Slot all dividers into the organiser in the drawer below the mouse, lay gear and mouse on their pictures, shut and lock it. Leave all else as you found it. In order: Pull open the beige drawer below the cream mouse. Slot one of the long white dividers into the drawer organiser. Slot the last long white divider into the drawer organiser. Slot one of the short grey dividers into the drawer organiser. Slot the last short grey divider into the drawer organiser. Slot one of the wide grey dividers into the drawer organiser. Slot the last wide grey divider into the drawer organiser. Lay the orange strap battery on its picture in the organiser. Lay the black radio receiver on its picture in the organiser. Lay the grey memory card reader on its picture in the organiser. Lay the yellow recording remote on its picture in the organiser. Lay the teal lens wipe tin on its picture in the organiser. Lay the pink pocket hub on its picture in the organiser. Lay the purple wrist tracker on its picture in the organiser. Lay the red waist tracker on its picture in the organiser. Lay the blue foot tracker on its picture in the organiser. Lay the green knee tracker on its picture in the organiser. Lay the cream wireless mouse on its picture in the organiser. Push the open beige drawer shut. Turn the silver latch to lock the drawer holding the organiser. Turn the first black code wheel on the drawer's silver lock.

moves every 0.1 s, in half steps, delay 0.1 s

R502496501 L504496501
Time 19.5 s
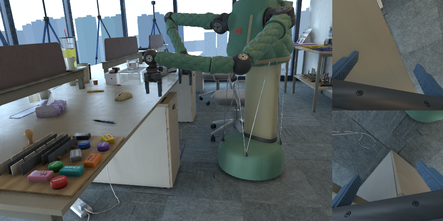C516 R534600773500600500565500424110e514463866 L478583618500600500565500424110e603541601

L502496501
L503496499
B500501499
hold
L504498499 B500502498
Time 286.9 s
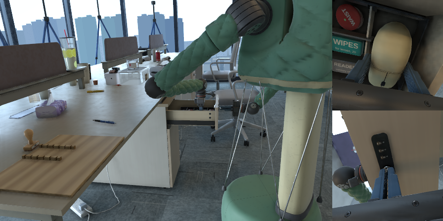C516 R590629684402500520500600500004e735551713 L555640677501600499480499402064e485563575

L501526498e509506505
L501512498
hold
L501498498
hold
L501498498500500500510
L501496498500500500503
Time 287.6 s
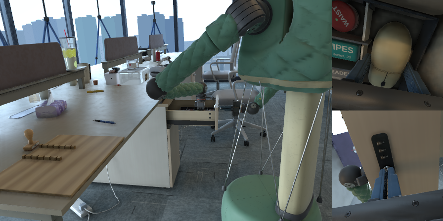C516 R590629684402500520500600500004e735551713 L556644677501600500480500402064e486564575

L501494498
L501478498
L499456497
L498422499
L502398501e477462513
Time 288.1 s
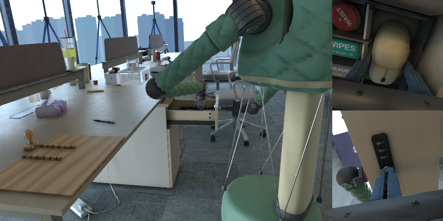C516 R590629684402500520500600500004e735551713 L555638677501600499480500402067e484561575

L506386508501500498500e478456522
L511386516499500496500e485460531
L520394530498500493500e497468541
L526400542498500493500e507470555
L533402553498500493500e516470565
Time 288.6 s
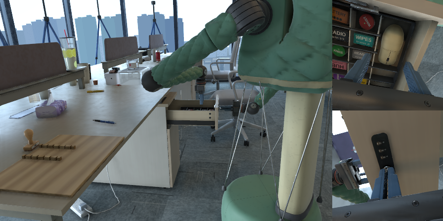C516 R590629684402500520500600500004e735551713 L558611682504600499480500402067e481551583

L535406560498500493500e523470571
L537412561498500493500e526472572
R501498498504502499500 L537412561499500491500e528470573
R501498498522502497500 L532416555498500493500
R501498498543500491500 L528422547500500494500
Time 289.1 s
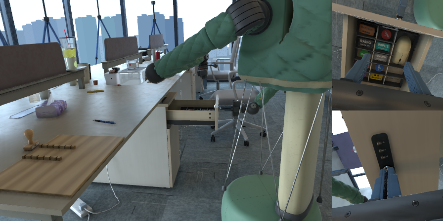C516 R590629684402500520500600500004e735551713 L566590696510599498480500402067e485545597

R501498498559500488500 L520440530
R501498498561500489500 L512460515501500498500
R501496498536500493500 L503480503
hold
hold
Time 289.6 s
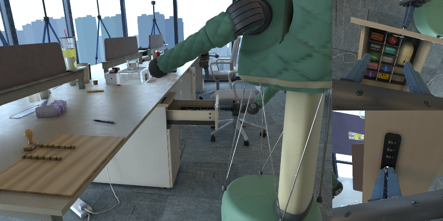C516 R590629684402500520508592538004e736552712 L571577704513599497480500402067e489540606

R501496498502500501500
hold
hold
R473496504
R442496510
R408496518
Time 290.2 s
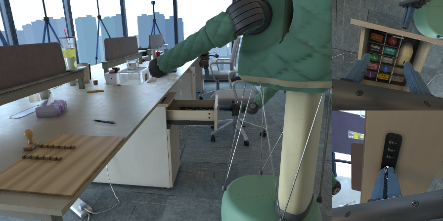C516 R587629685402500520508592539004e735552712 L571577704513599497480500402067e489540606

R389496522 L498498499501500498500
R382496524
R385496523
R385496523e421556497
R387496521e417552497
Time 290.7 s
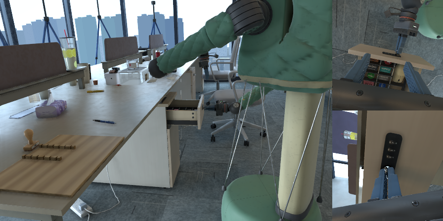C516 R556629691402500520508592539004e717569710 L571577704514599497480500402067e489540606

R387496521e413550496
R385496523e410550493
R387496521e408546492
R387496521e405542494
R399496519e411534494
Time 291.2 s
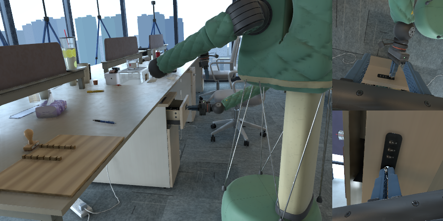C516 R530629697402500520508592539004e700579709 L571577704513599497480500402067e489540606

R416496516e424526494
R441496512e443516494
R455496508e455512495
R465496505e461510497
R469496504e465510497
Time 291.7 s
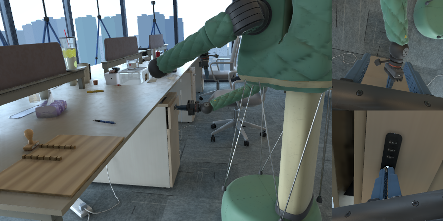C516 R511629700402500519508592539004e683584708 L571577704514599497480500402067e489540606

R485496501e478506497
Re485502499
hold
hold
R494496500532502494500
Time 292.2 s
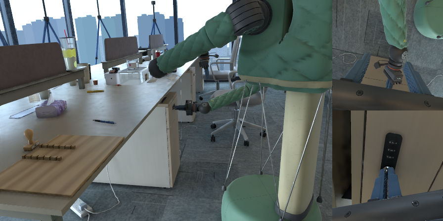C516 R509629701402500520508592539004e680585708 L571577704513599497480500402067e489540606

R494496500565502488500
R494496500581500485500
R494496500585500484500
R494496500583500486500e482496509
R494496500585500484500
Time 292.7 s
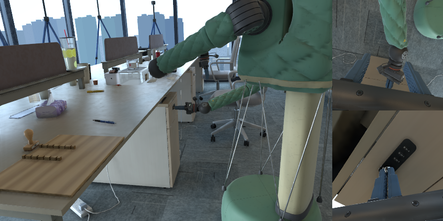C516 R509629701402500520517548586004e679584709 L571577704514599497480500402067e489540606

R492496499584500484500
R494496500579500484500
R498496499552500490500
R503496497522500497500
R508496496
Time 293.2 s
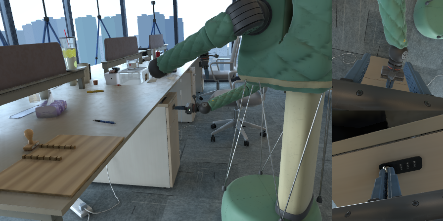C516 R509629701402500520520500598004e679584710 L571577704514599497480500402067e489540606

R510496495
R512496496
R510496495
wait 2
R510496495504500499540
hold
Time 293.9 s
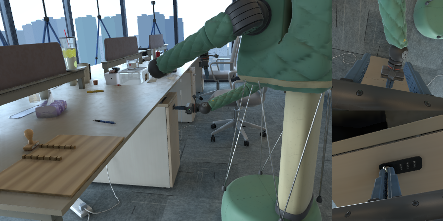C516 R509629701402500520520500598004e679584710 L571577704514599497480500402067e489540606

hold
hold
hold
hold
R494492498
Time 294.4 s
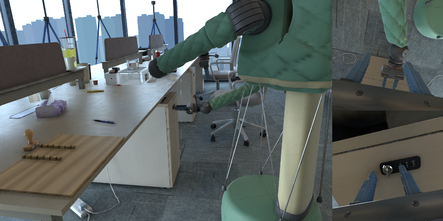C516 R511629701402500520520498598044e681583710 L571577704513599497480500402067e489540606

R486480497e483494507
R479476499e478496508
R478484501
R483500501
R491512501
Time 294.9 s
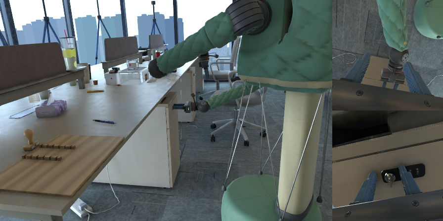C516 R507626701402500520520498598044e678583711 L571577704514599497480500402067e489540606

R496524501
R496536501501498498500
R503530499
R518520496
R548508489
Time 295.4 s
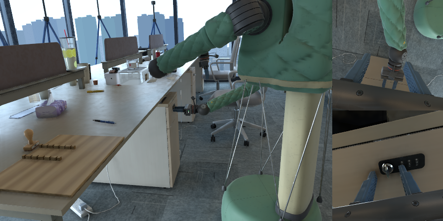C516 R508632701402499520520497598044e677584709 L571577704514599497480500402067e489540606

R580496481
R599492476
R598490478
R571492482
R535496491 L499498497
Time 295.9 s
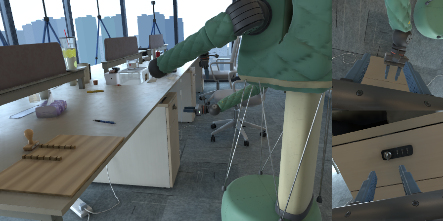C516 R529631696402500519519497598044e695579711 L571577704513599497480500402067e489540606

hold
hold
hold
hold
hold
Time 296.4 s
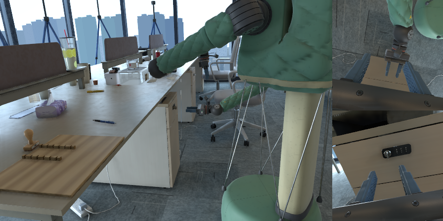C516 R530631696402500519519497598044e696579711 L571577704514599497480500402067e489540606

R499496496
hold
hold
hold
hold
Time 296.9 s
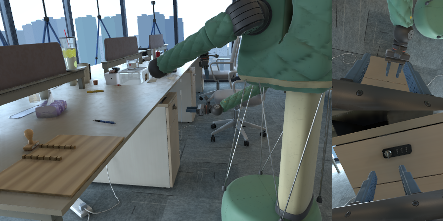C516 R530631696402500519519497598044e696579710 L571577704514599497480500402067e489540606

hold
hold
hold
hold
hold
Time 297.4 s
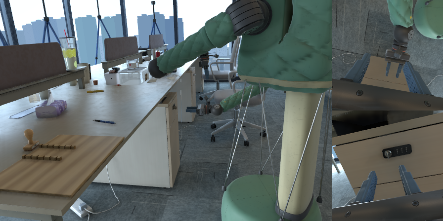C516 R530631696402500519519497598044e696579710 L571577704514599497480500402067e489540606

done
